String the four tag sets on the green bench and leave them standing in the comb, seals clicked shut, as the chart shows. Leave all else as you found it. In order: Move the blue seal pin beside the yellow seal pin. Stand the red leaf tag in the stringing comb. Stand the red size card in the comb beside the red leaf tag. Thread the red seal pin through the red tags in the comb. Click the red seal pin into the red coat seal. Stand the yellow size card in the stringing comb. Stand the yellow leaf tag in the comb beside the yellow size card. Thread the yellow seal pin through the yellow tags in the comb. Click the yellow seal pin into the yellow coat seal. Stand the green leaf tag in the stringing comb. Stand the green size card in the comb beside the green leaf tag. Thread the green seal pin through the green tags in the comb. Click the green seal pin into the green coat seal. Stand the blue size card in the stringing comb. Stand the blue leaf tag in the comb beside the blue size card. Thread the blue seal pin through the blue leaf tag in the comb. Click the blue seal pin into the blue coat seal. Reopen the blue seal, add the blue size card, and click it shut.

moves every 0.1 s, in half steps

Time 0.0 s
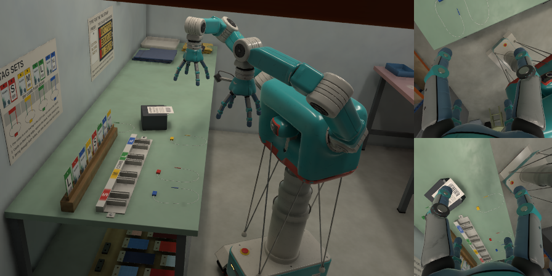C528 R494632639499600500536500407126t500427623i572500623m500572623r428500623e528594702 L536626535500600500462500593126t500573623i573500623m500427623r427500623e588586487

R503498501 L503498501
R502490499e484518503 L503490501e486514493
R504476498e464536502 L503476501e467530484
R503468501e456540499 L500466500e461532484
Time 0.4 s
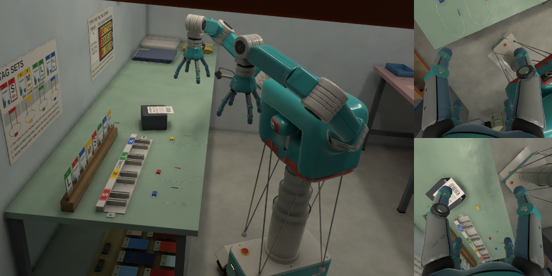C528 R495630639499600500536500407126t500427623i572500623m500572623r428500623e524597702 L536624535500600500462500593126t500573623i573500623m500427623r427500623e585589486

R501468502e456540493 L500468500e461528490
R500478500e460546487 L502480499e465532495
R500494500e474536489 Le476530499
Re489520494
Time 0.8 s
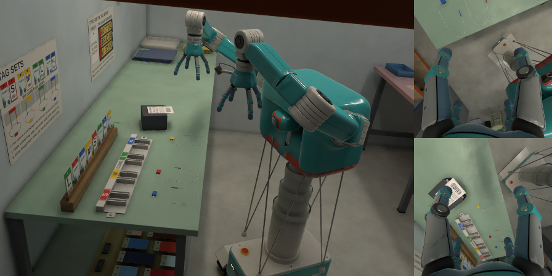C528 R494626639499600500536500407126t500427623i572500623m500572623r428500623e516606700 L536620535500600500462500593126t500573623i573500623m500427623r427500623e578595484

hold
hold
hold
hold
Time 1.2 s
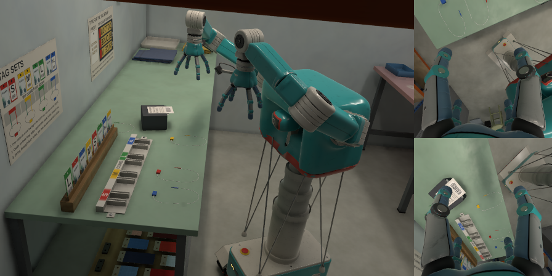C528 R494626639499600500536500407126t500427623i572500623m500572623r428500623e515607700 L536620535500600500462500593126t500573623i573500623m500427623r427500623e578596484

R501498497498500501500
R498500494496500502500
R495504493494500502500
R493508490491500504500
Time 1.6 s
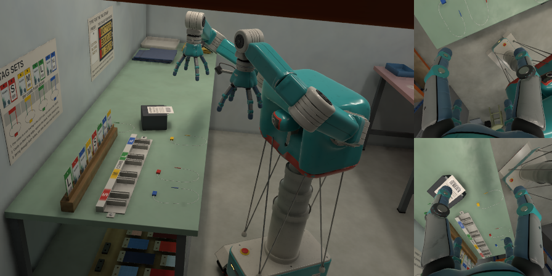C528 R493627638498600497536498407126t500427623i572500623m500572623r428500623e515607700 L536620535500600500462500593126t500573623i573500623m500427623r427500623e578596484

R489508485487502505500
R486510482485502506500e506500508
R484512478483502507500
R482512477482502508500
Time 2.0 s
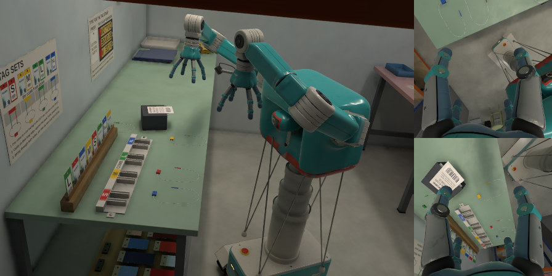C528 R490629634494599487535490407126t500427623i572500623m500572623r428500623e516608702 L536620535500600500462500593126t500573623i573500623m500427623r427500623e578596484

R478514474481502510500
R475514472477502512500
R472512470475500513500e510508518
R472510470474500515500
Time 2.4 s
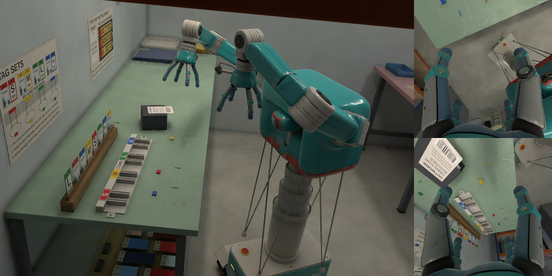C528 R483633626484593468536475410126t500427623i572500623m500572623r428500623e517611704 L536620535500600500462500593126t500573623i573500623m500427623r427500623e578596484

R470506469473500518500
R467506468471500519500
R468502470469500520500e512508519
R468498470468500522500
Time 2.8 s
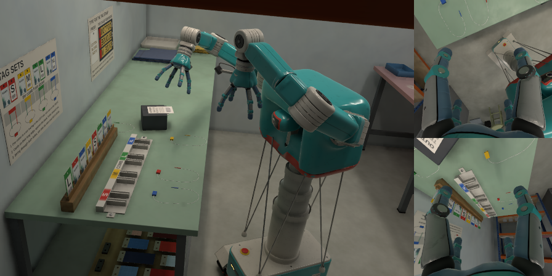C528 R475634618472581448541462417126t500427623i572500623m500572623r428500623e519613708 L536620535500600500462500593126t500573623i573500623m500427623r427500623e578596484

R469492472467500525500
R469486474466498527500
R468478476466498527500e514506518
R470470476465498530500e513504516
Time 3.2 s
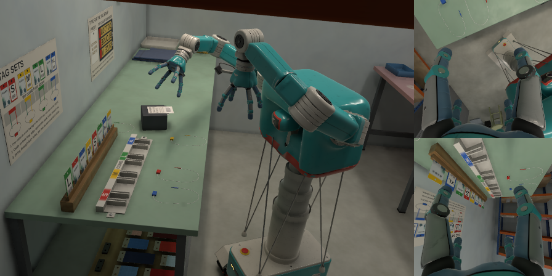C528 R468630612459558430551451429126t500427623i572500623m500572623r428500623e521616712 L536620535500600500462500593126t500573623i573500623m500427623r427500623e578596484

R475458476462500533500e513504516
R479448476460498534500e509506511
R488436477458494535500e506508508
R501428476456490536500e505504507
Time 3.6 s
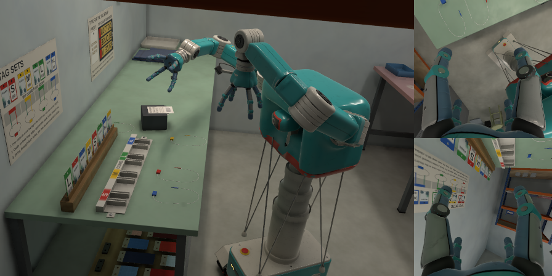C528 R463618606451522416566447447126t500427623i572500623m500572623r428500623e523617714 L536620535500600500462500593126t500573623i573500623m500427623r427500623e578596484

R517420473456484536500e501502502
R536418472458474535500e497502499
R557424471462464533500e497500497
R578436474468454531500e493504494
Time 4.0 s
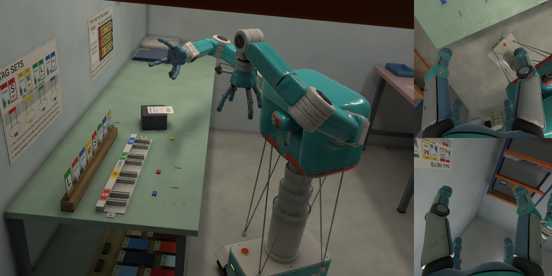C528 R474601599470484406587456480126t500427623i572500623m500572623r428500623e523617714 L536620535500600500462500593126t500573623i573500623m500427623r427500623e578596484

R597454477477446527500e492502492
R610476482487440525500e492498491
R617502490499434524500e491496489
R617528500513432521500e492498491
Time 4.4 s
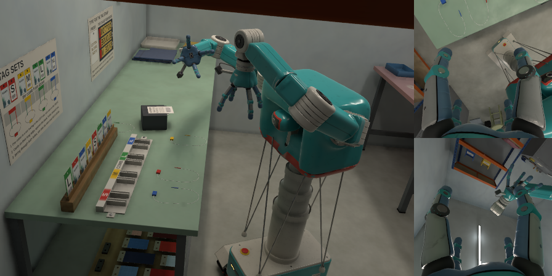C528 R499598596519478405593472525126t500427623i572500623m500572623r428500623e521617712 L536620535500600500462500593126t500573623i573500623m500427623r427500623e578596484

R611550512526434520500e492498491
R602566524535438520500e491498489
R586578535543442521500e490496487
R567586541551450522500e493490490
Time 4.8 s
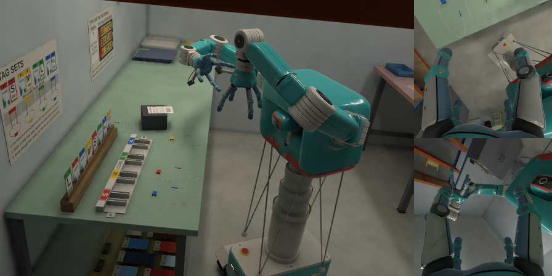C528 R520615602561509421578472556126t500427623i572500623m500572623r428500623e520616710 L536620535500600500462500593126t500573623i573500623m500427623r427500623e578596484

R546586548555460527500e493492490
R527578549556470531500
R508570549553480534500
R491560545549488538500
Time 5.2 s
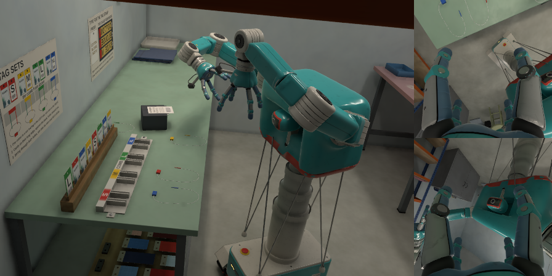C528 R524634614566553447574466558126t500427623i572500623m500572623r428500623e519613708 L536620535500600500462500593126t500573623i573500623m500427623r427500623e578596484

R478546540543494540500e500486494
R468532533537498541500e496490491
R460522528531502541500
R455510523525504544500
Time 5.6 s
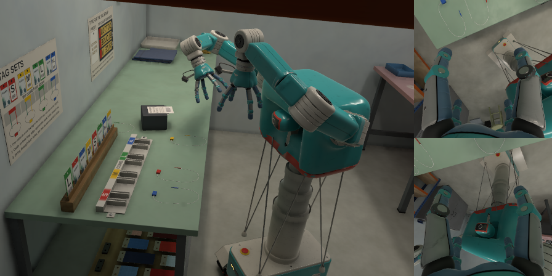C528 R517641620548579463582474551126t500427623i572500623m500572623r428500623e519610706 L536620535500600500462500593126t500573623i573500623m500427623r427500623e578596484

R456500519520506542500
R456492514514508539500
R456486510512508538500
R460482508510508535500
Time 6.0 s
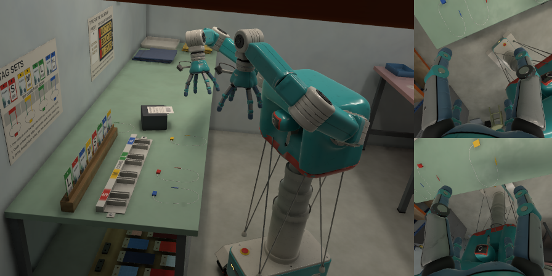C528 R505641624516595472590497543126t500427623i572500623m500572623r428500623e520606706 L536620535500600500462500593126t500573623i573500623m500427623r427500623e578596484

R464480507507508532500
R468478507505506528500
R474478505504506524500
R477480503502506521500
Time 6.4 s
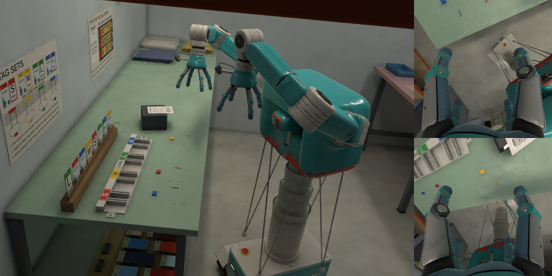C528 R497636625495597475591514538126t500427623i572500623m500572623r428500623e520604705 L536620535500600500462500593126t500573623i573500623m500427623r427500623e578596484

R484484503502504514500
R488486503502502510500
R493490503501502508500
hold
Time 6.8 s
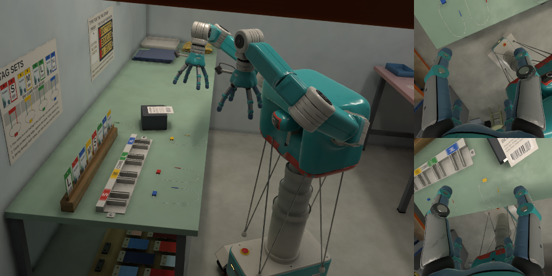C528 R494634626487596477591521536126t500427623i572500623m500572623r428500623e521603705 L536620535500600500462500593126t500573623i573500623m500427623r427500623e578596484

hold
hold
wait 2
R503494501
hold
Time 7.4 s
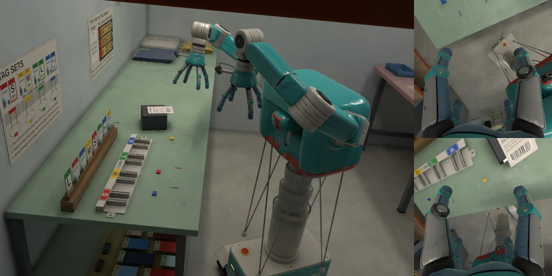C528 R494634626487596477591521536126t500427623i572500623m500572623r428500623e521603705 L536620535500600500462500593126t500573623i573500623m500427623r427500623e578596484

hold
hold
R503498501 B496500496
B485500486
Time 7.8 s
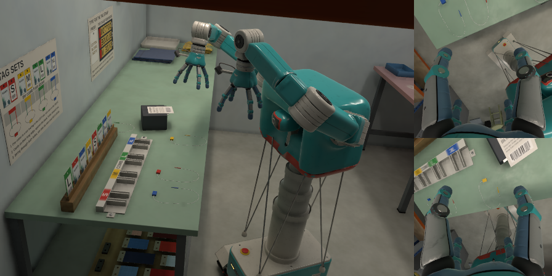C528 R494634626487596477591521536126t500427623i572500623m500572623r428500623e522602705 L536620535500600500462500593126t500573623i573500623m500427623r427500623e578596485

B471501471
L509492507 B459501458
B450500449
R503498501 B445499440
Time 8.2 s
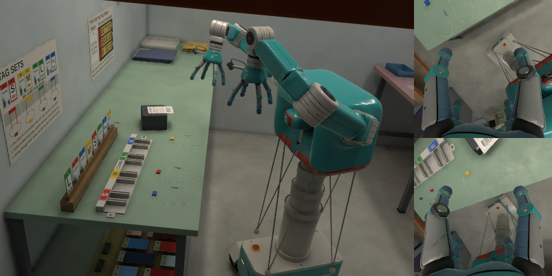C528 R512634640485596478594521529126t500427623i572500623m500572623r428500623e549602719 L545619546500600500470500595126t500573623i573500623m500427623r427500623e583595494

L500500500 B443499434
R501498502 B445498431
B452497433
B462496438
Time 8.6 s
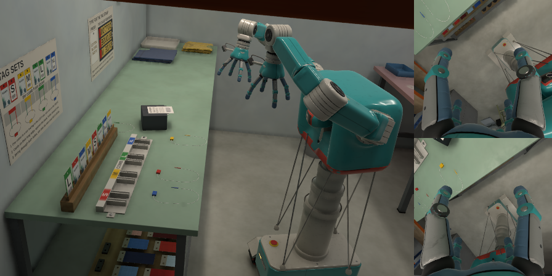C528 R544634662482596480597521515126t500427623i572500623m500572623r428500623e587603733 L564619564500600500484500599126t500573623i573500623m500427623r427500623e592596505

B474495448
B488495461
B496494480
R495500498 L496500500 B498494505
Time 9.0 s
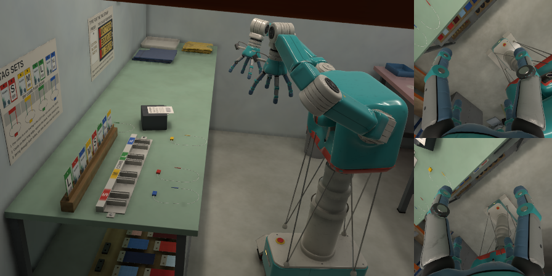C528 R554634672481596481598521507126t500427623i572500623m500572623r428500623e604603739 L566620573500600500492500600126t500573623i573500623m500427623r427500623e590596511

L504496494 B498494522
B497494537
R502498499 L504496498 B497495546
B497497553
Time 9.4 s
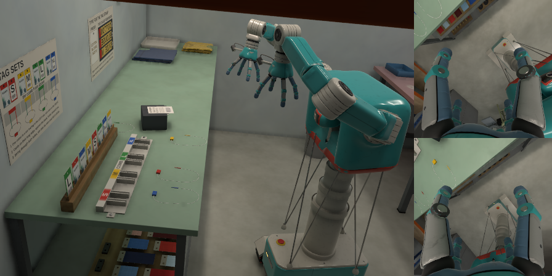C528 R551634664482596480597521514126t500427623i572500623m500572623r428500623e593602733 L570619566500600500485500599126t500573623i573500623m500427623r427500623e600596506

B497498562
R501498497 B497500567
B497503570
B497505575
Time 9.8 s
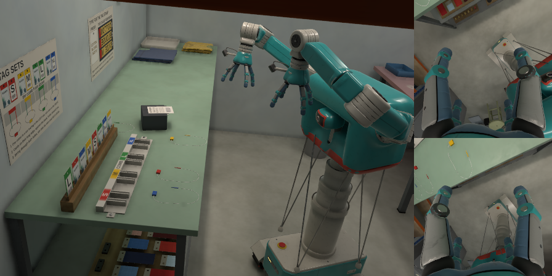C528 R543634640487596477592521534126t500427623i572500623m500572623r428500623e571602719 L583620549500600500464500593126t500573623i573500623m500427623r427500623e623596498

L502498499 B497507578
B497510579
B497512579
B498515577
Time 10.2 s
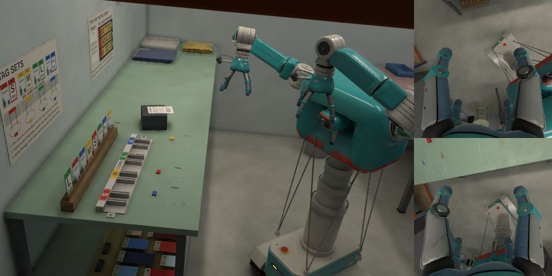C528 R540634615492596474582521554126t500427623i572500623m500572623r428500623e549602698 L600620535500600500444500583126t500573623i573500623m500427623r427500623e650596494

B498517575
R502496499 B499520569
B499522561
B499524553
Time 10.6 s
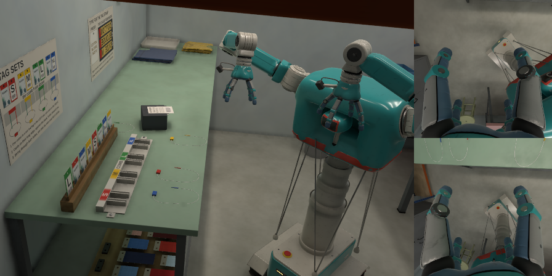C528 R542634593497596473570521568126t500427623i572500623m500572623r428500623e534602674 L615620526500600500430500571126t500573623i573500623m500427623r427500623e675596495

B499527543
R501498502 B500529532
B500530522
B499531508
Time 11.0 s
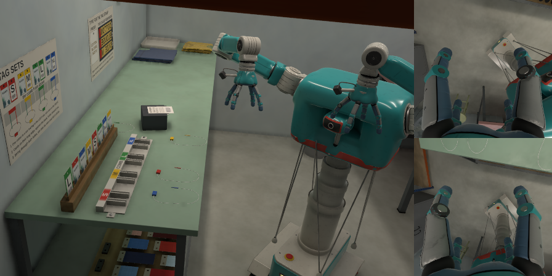C528 R545634578501596473560521577126t500427623i572500623m500572623r428500623e527602659 L626620521500600500421500561126t500573623i573500623m500427623r427500623e688596498

R500498504 B500532502
B506532502
R502498499 L501498497 B514532495
L495502493 B522532483
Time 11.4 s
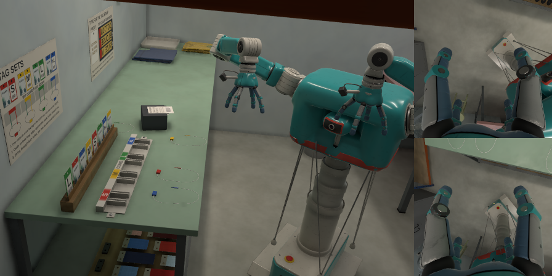C528 R544634570502596473557521579126t500427623i572500623m500572623r428500623e523602651 L628620516500600500419500558126t500573623i573500623m500427623r427500623e690596496

B530531479
B538531478
B545530477
B551529477
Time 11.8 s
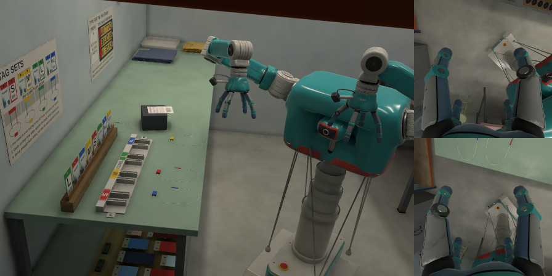C528 R534634556502596473557521579126t500427623i572500623m500572623r428500623e513602637 L618620503500600500418500558126t500573623i573500623m500427623r427500623e680596482

R498498501 B557528476
B562526476
B565525476
B567524475
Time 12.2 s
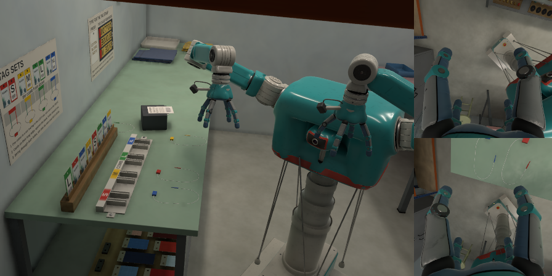C528 R518634534502596473557521580126t500427623i572500623m500572623r428500623e497602615 L602620480500600500418500558126t500573623i573500623m500427623r427500623e664596460

R501498502 B568522475
B568521474
B567520474
B564518473
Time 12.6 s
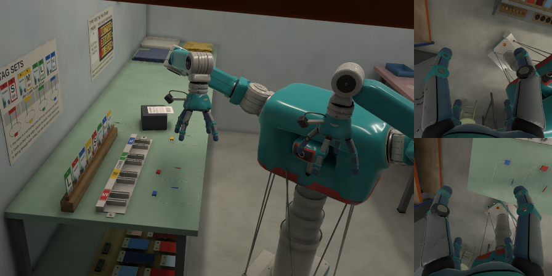C528 R501634510502596473557521580126t500427623i572500623m500572623r428500623e480602591 L584620456500600500418500558126t500573623i573500623m500427623r427500623e647596436

B560517473
L502496504 B555516473
B549515473
B543514473
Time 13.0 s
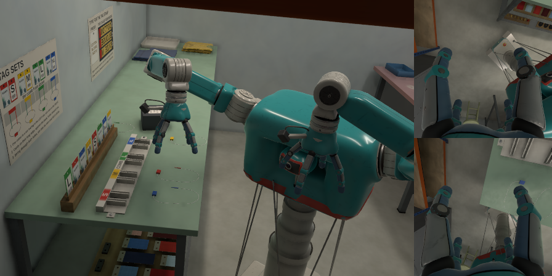C528 R488634492502596474557521580126t500427623i572500623m500572623r428500623e466602571 L571620438500600500418500558126t500573623i573500623m500427623r427500623e632596416

B536514472
B527513472
B518513473
B510513473
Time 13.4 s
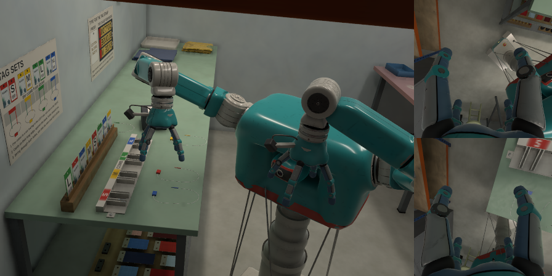C528 R479634481502596474557521579126t500427623i572500623m500572623r428500623e459602562 L562620426500600500419500558126t500573623i573500623m500427623r427500623e624596406

R502496504 B503513473
B501512475
B502510477
B503510466
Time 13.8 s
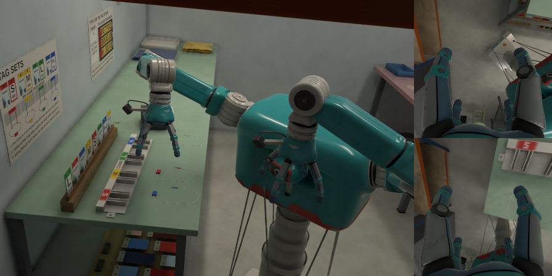C528 R476634486500596473562521576126t500427623i572500623m500572623r428500623e461602569 L557619427500600500422500563126t500573623i573500623m500427623r427500623e616596403

L499498503 B504509455
R500498504 B506507446
B507506438
L498500501 B508504428
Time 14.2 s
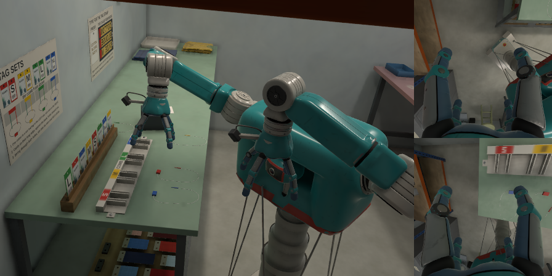C528 R471634501496596474572521566126t500427623i572500623m500572623r428500623e468603585 L542620431500600500432500573126t500573623i573500623m500427623r427500623e599596398

R500496504 L499498503 B510501423
B511499420
R500498500 B511496417
L501498502 B512493418
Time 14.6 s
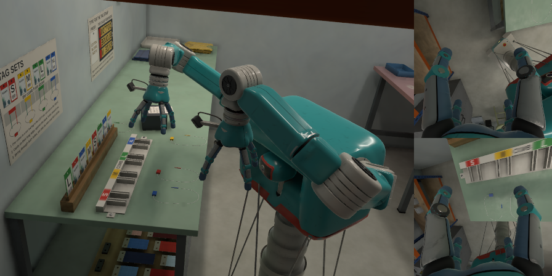C528 R468634526490596475586521547126t500427623i572500623m500572623r428500623e485603608 L520620441500600500451500587126t500573623i573500623m500427623r427500623e568596396

B513490424
B512487432
L500498500 B512484440
B511482452
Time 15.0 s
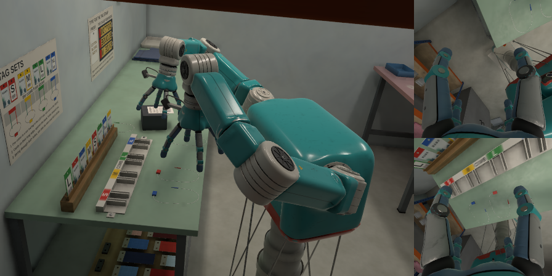C528 R471634554484596478595521523126t500427623i572500623m500572623r428500623e508603628 L498620458500600500476500597126t500573623i573500623m500427623r427500623e532596402

B509479459
R500498500 L502498499 B506477466
B504475475
R501498497 B503473483
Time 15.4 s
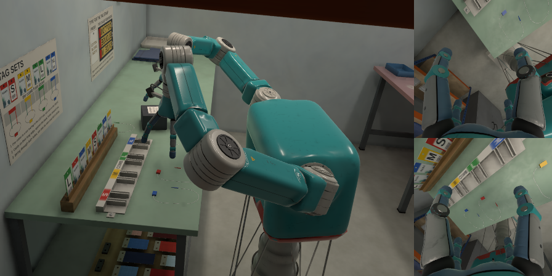C528 R473634569481596481597521509126t500427623i572500623m500572623r428500623e523603637 L487620470500600500491500600126t500573623i573500623m500427623r427500623e510596410

B501471491
B498470500
hold
B496470500
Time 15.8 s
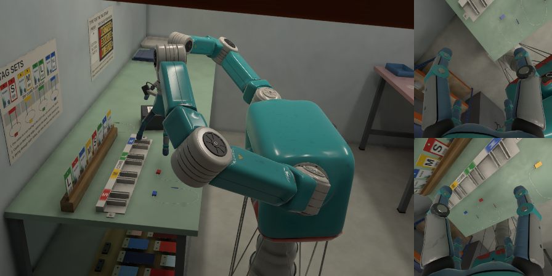C528 R473634572481596482598521505126t500427623i572500623m500572623r428500623e524603638 L483620473500600500495500600126t500573623i573500623m500427623r427500623e506596411

B497470496
B497470493
L502498499 B498470492
B498470489
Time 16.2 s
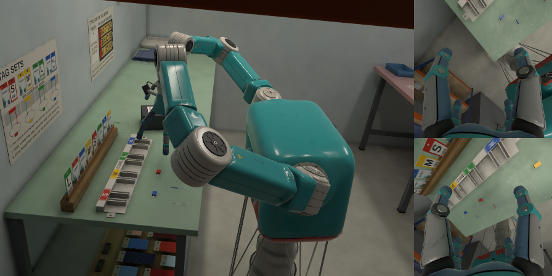C528 R475634573480596482598521503126t500427623i572500623m500572623r428500623e526603639 L483620474500600500496500600126t500573623i573500623m500427623r427500623e505596412

B499470493
B499469491
B499469493
B499468491
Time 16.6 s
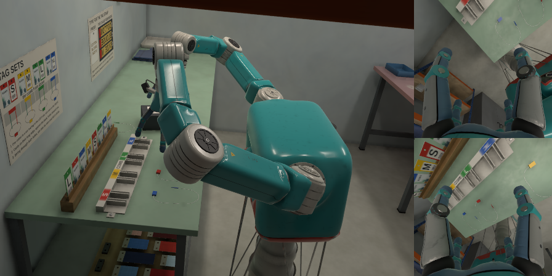C528 R476634576480596483598521501126t500427623i572500623m500572623r428500623e529603640 L481620477500600500499500600126t500573623i573500623m500427623r427500623e501596414

B500468488
B500467486
B501467489
B501466486
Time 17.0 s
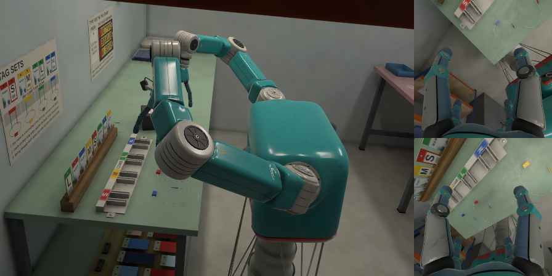C528 R478634580479596484598521496126t500427623i572500623m500572623r428500623e535603642 L479620481500600500504500600126t500573623i573500623m500427623r427500623e496596418

B501465489
B501465486
R503496501 B502464484
B502463484
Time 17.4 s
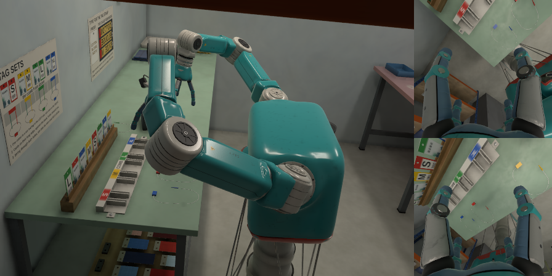C528 R481634585478596485597521491126t500427623i572500623m500572623r428500623e540603643 L476620485500600500509500600126t500573623i573500623m500427623r427500623e490596421

B503462487
B503462484
B504461488
B504460487
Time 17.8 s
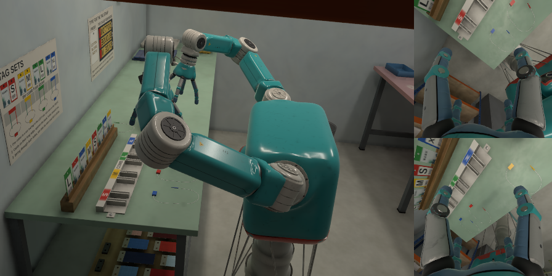C528 R483634589477596486597521487126t500427623i572500623m500572623r428500623e547603645 L474620490500600500513500599126t500573623i573500623m500427623r427500623e484596426

B504460489
B504459488
B505459484
B506458484
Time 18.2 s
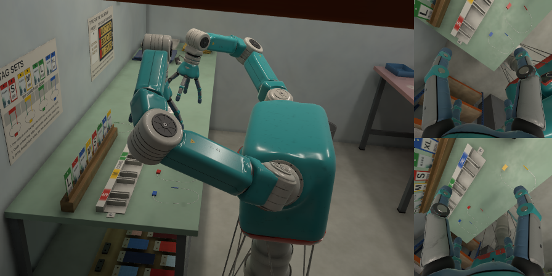C528 R487634593477596487596521481126t500427623i572500623m500572623r428500623e552603646 L473620495500600500519500598126t500573623i573500623m500427623r427500623e480596430

B506457489
B506456492
B507456489
B507456490
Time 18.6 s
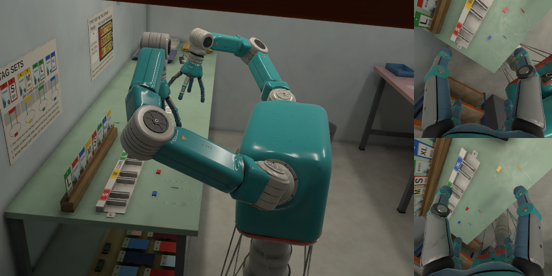C528 R490634597476596488595521477126t500427623i572500623m500572623r428500623e558603646 L471620499500600500523500597126t500573623i573500623m500427623r427500623e475596434

B507455499
B506455499
B506454498
B506454497
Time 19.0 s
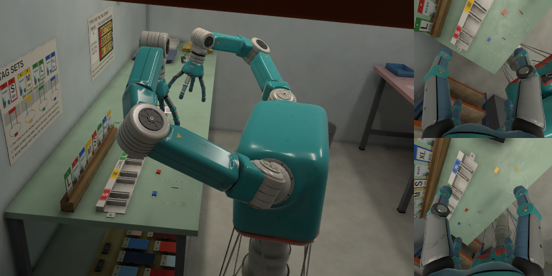C528 R490634599476596489595521475126t500427623i572500623m500572623r428500623e559603646 L470620501500600500525500597126t500573623i573500623m500427623r427500623e473596436

B505454499
B505454500
hold
hold
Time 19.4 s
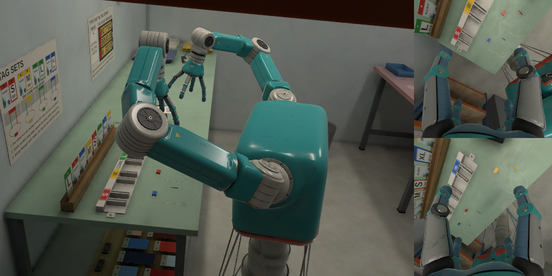C528 R490634599476596489595521475126t500427623i572500623m500572623r428500623e559603647 L470620501500600500525500597126t500573623i573500623m500427623r427500623e473596436

hold
hold
hold
hold
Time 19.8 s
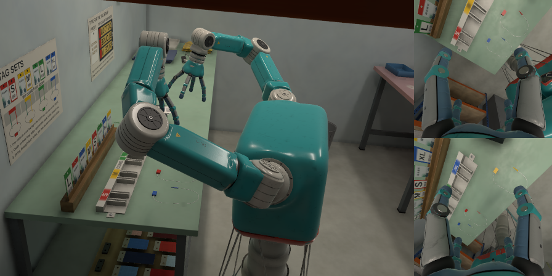C528 R490634599476596489595521475126t500427623i572500623m500572623r428500623e559603646 L470620501500600500525500597126t500573623i573500623m500427623r427500623e473596436

hold
B500500500
hold
hold
